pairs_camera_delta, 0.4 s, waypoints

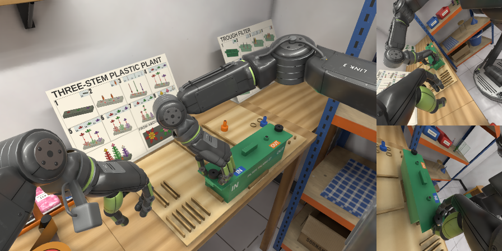R 66 122 678, 1 80 60, 100 5 -8, 27, tips 15 26 124, 21 68 125, 4 68 125, -13 66 122, -28 69 110. L -102 162 474, 1 80 59, -73 41 -54, 20, tips 15 -30 124, 24 -64 126, 6 -65 126, -10 -40 66, -21 -39 60. Base. Camera 614, 0 -80 -60

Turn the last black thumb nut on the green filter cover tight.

R: position x=+1 y=+0 z=+1 rotation rx=+0.2 ry=+2.0 rz=+1.4 grip=-4 thumb thumb_x=+0 thumb_y=+1 thumb_z=+0 index index_x=+0 index_y=-5 index_z=+0 middle middle_x=+0 middle_y=-5 middle_z=+0 ring ring_x=+1 ring_y=-5 ring_z=-1 little little_x=+0 little_y=-5 little_z=-1 | L: position x=+0 y=+0 z=+0 rotation rx=-0.1 ry=+0.0 rz=+0.0 grip=-1 thumb thumb_x=+0 thumb_y=+0 thumb_z=+0 index index_x=+0 index_y=+1 index_z=+0 middle middle_x=+0 middle_y=+0 middle_z=+0 ring ring_x=+0 ring_y=+0 ring_z=+0 little little_x=+0 little_y=+0 little_z=+0 | base forward=+0 left=+0 turn_left=+0.0
